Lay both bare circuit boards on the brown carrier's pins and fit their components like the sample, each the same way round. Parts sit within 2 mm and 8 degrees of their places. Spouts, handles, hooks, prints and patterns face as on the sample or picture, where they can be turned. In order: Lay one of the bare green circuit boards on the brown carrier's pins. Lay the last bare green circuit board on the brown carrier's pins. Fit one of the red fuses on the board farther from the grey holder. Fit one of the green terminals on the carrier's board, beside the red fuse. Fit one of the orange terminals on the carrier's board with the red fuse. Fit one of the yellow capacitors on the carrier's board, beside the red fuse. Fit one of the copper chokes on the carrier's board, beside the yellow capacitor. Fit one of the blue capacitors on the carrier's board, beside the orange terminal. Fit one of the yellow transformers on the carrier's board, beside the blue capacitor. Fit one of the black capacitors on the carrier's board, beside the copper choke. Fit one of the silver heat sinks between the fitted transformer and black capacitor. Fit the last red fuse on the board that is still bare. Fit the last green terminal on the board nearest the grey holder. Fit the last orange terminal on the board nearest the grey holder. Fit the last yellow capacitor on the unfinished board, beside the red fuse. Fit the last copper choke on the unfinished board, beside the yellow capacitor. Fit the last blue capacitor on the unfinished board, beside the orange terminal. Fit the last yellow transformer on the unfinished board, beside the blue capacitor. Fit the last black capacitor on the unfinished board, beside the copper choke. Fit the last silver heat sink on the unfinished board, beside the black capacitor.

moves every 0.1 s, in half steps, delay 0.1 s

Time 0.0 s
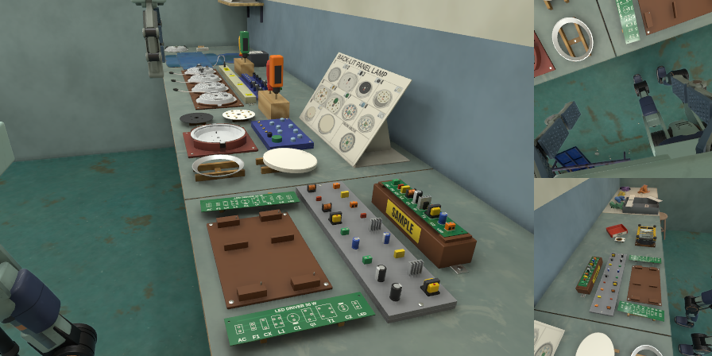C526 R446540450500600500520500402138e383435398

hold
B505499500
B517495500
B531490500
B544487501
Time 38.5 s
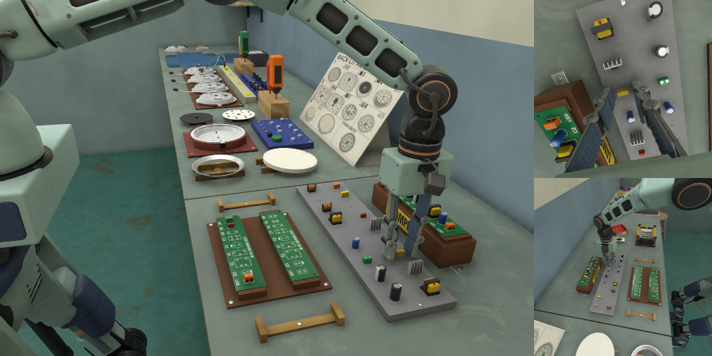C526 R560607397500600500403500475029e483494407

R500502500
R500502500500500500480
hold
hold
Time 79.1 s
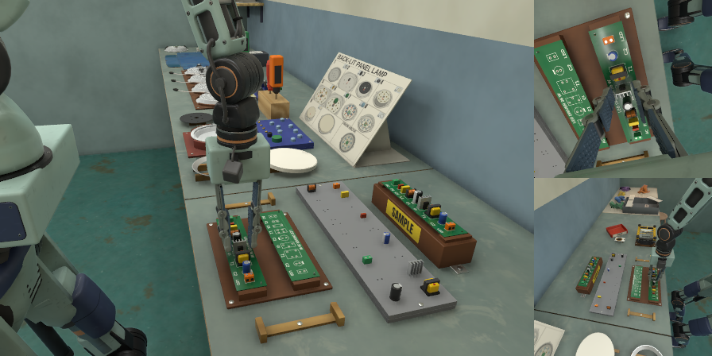C526 R488602398500600500403500475031e451452408

R565482532
R588492544500500500492
R602496552
R607500555
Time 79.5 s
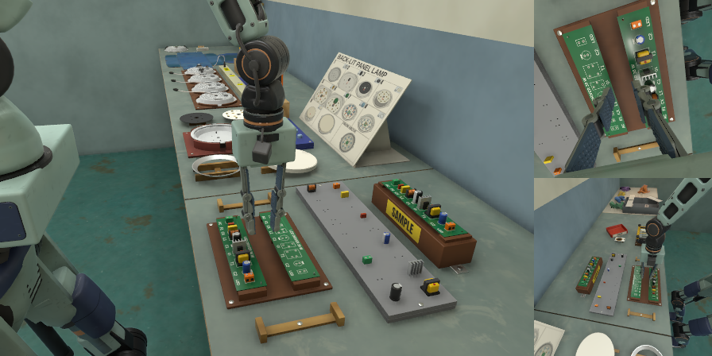C526 R501597404500600500403500475031e452455413

R609500556
R609500556
R610500554
R604504551
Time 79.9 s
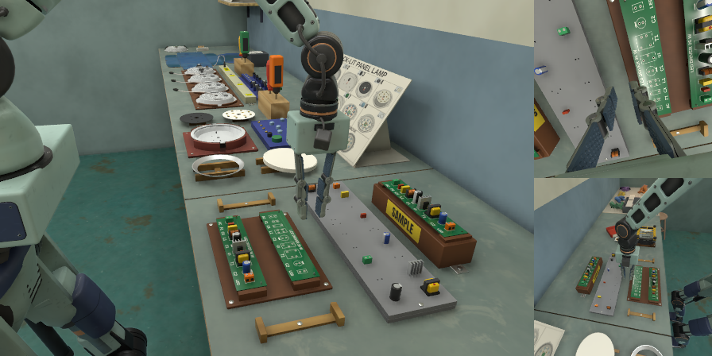C526 R524597416499600500403499475023e460467420

R601508550
R586514543
R566524535
R543528521
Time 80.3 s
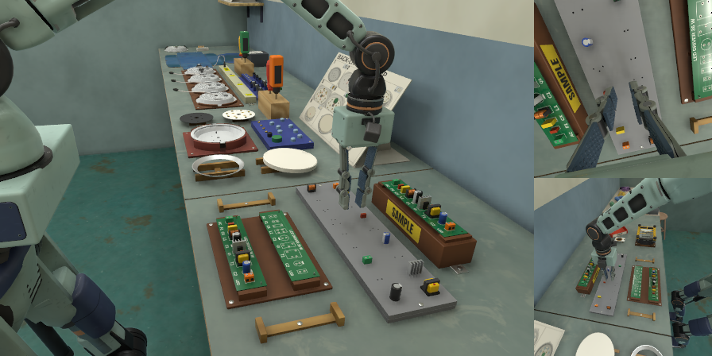C526 R545599427499600500403499475023e471483423

R521526511
R507516503
hold
hold
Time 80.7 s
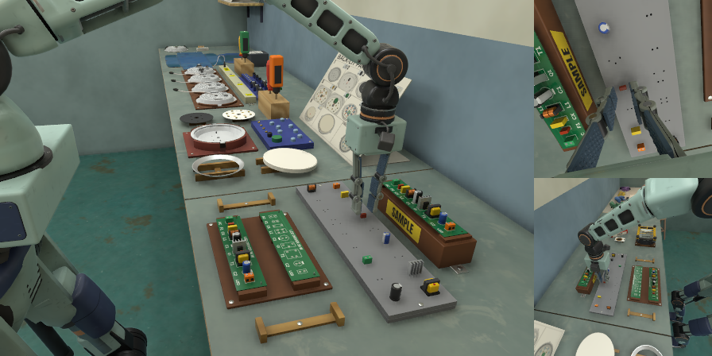C526 R551604430499600500403499475023e475491423

hold
R500500500
R500506500
R500516500
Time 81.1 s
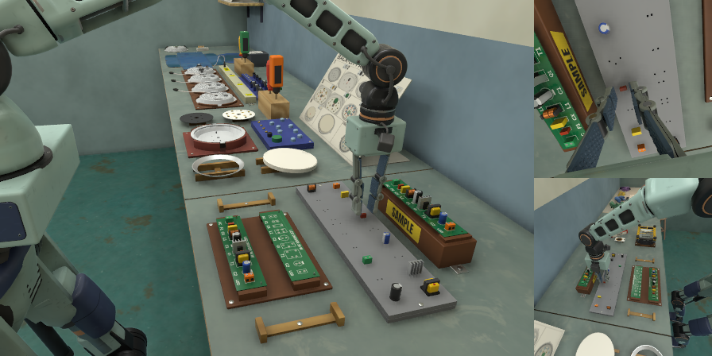C526 R551604430500600501403500475023e474491423

R500520500
R500516500
R500510500
hold
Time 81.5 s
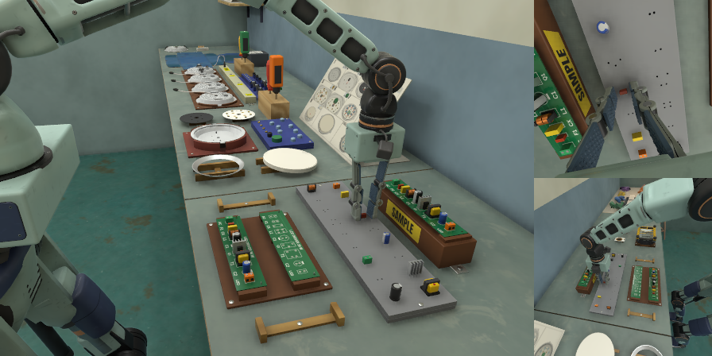C526 R551608430500600501403500475023e475493423

R500504500500500500490
R500504500500500500490
R500504500500500500484
hold
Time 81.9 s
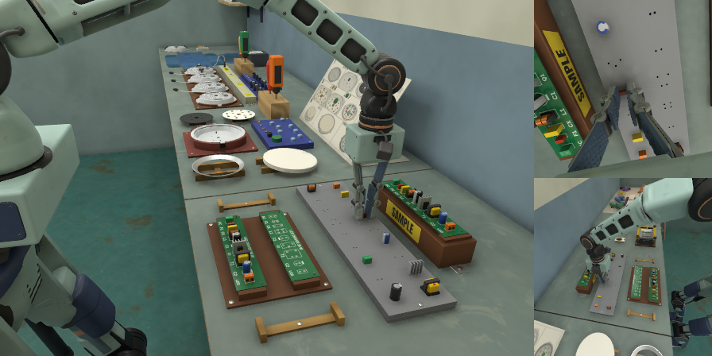C526 R551608430500600501403500475013e475493423

hold
hold
hold
hold
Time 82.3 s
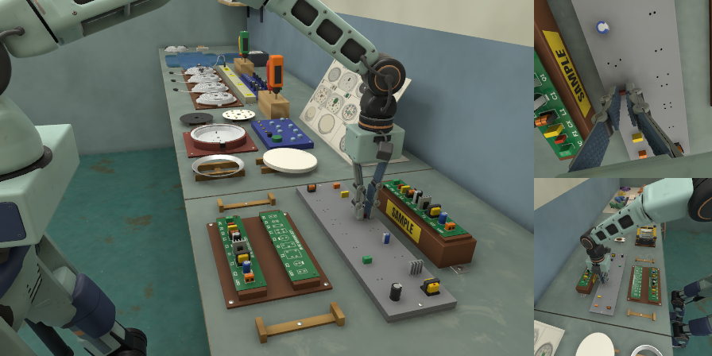C526 R551608430500600501403500475010e475493423

hold
hold
R500488500e495496507
R496474500
R479458498
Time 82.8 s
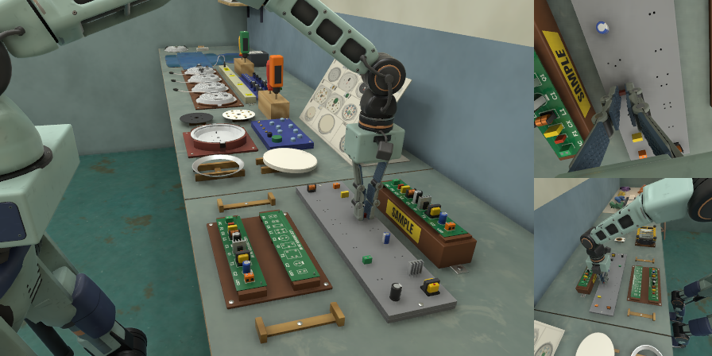C526 R551607430500600501403500475010e475493424

R459450495
R428454491
R402468486
R386484486
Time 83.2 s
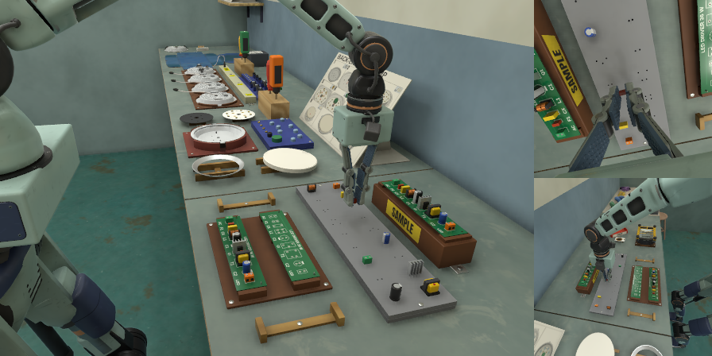C526 R542598429501600501403501475010e468480425

R382494486
R386506486
R396516488
R421528492
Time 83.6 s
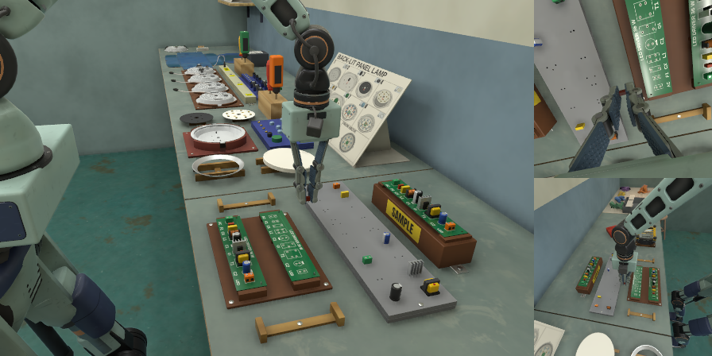C526 R517596426501600501403501475010e454464424

R448534495
R473534497
R490524498
R498512499
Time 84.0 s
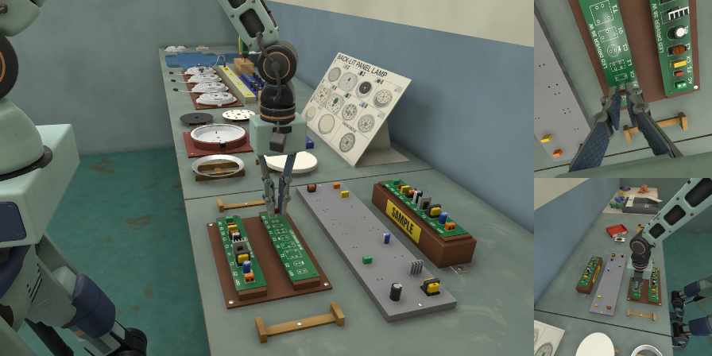C526 R504603424501600500403501475010e452462424

hold
hold
R501502498
R503506499
R502512501
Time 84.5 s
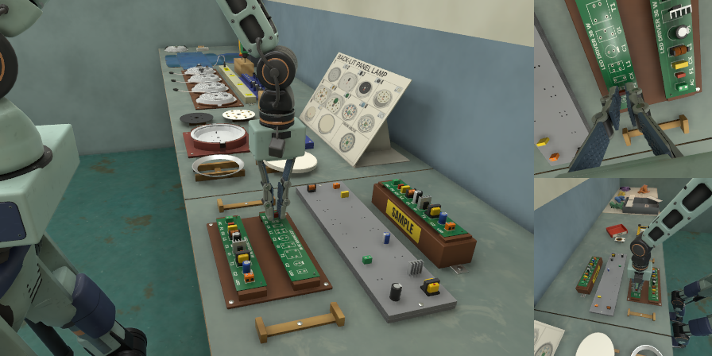C526 R504604424500600500403500475010e453463425

R500516500
hold
R500504500
hold
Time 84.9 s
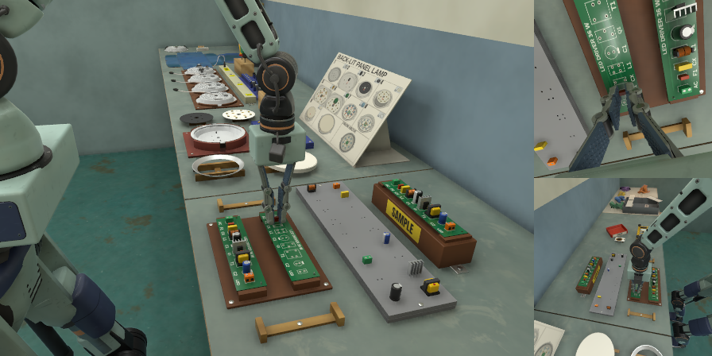C526 R504606424500600500403500475010e454464425

hold
R500502500500500500516
hold
hold
R500502500
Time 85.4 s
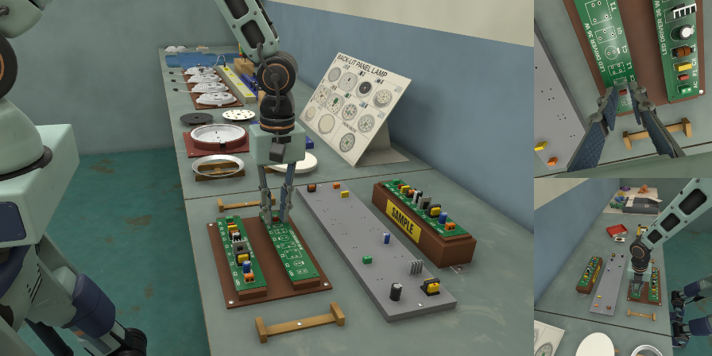C526 R505606424500600500403500475025e454464425

hold
R500502500500500500486
hold
hold
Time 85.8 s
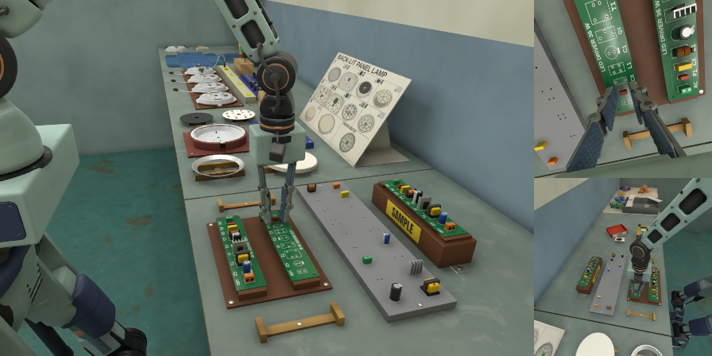C526 R504606424500600500403500475020e454464425

R500488500500500500511
R503474497
R520464485
R540464467
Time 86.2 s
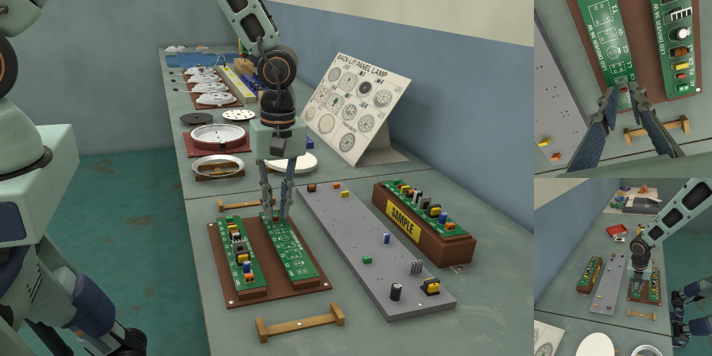C526 R505603423500600500403500475026e452462424

R564472447
R581482433
R593492425
R594498423
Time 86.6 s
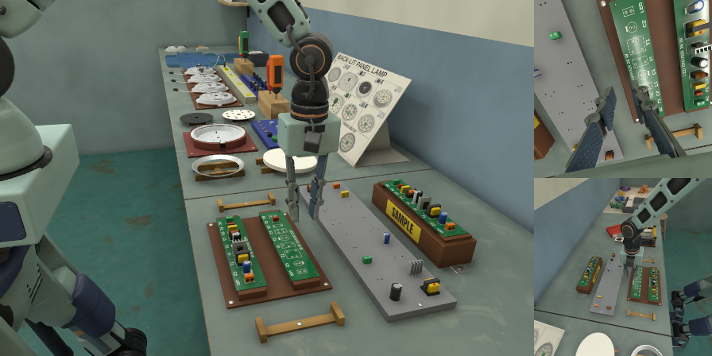C526 R520597411500600500403500475026e458463419

R591504426
R584510432
R568518444
R550526459
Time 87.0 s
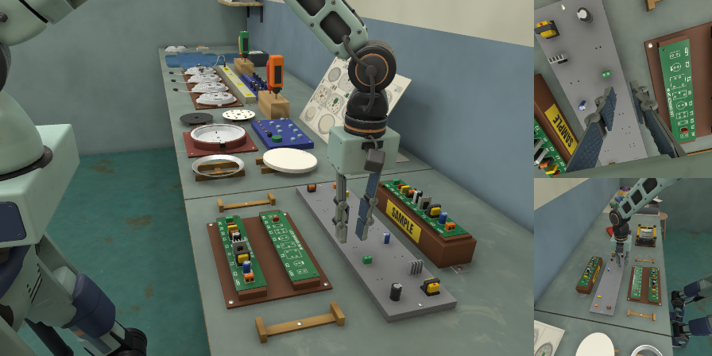C526 R539599396499600500403500475026e471472410

R528526480
R512522492
hold
hold
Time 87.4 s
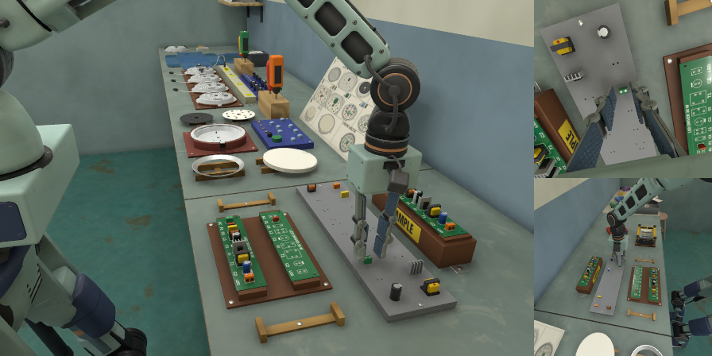C526 R545604391500600500403500475026e477480406

R499500502
hold
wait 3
R503500499
hold
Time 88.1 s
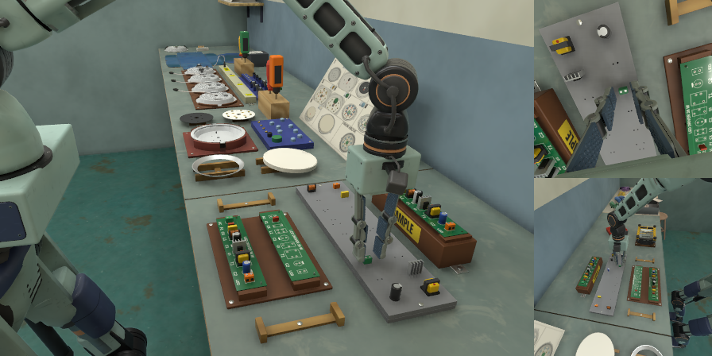C526 R545604392500600500403500475026e477479407

hold
hold
R499510502
R497520501
R500520500
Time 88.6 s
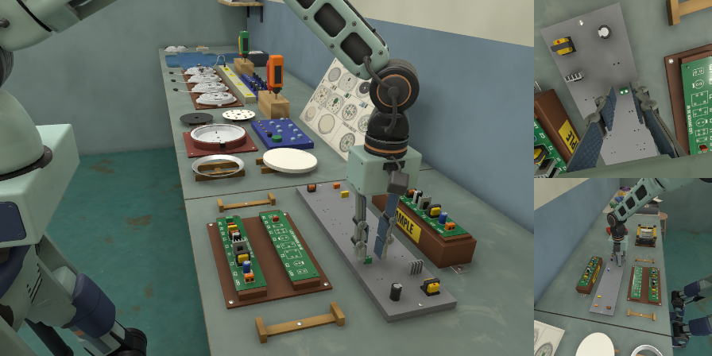C526 R545604392500600500403500475026e477480406

R500514500
hold
hold
R500500500500500500490
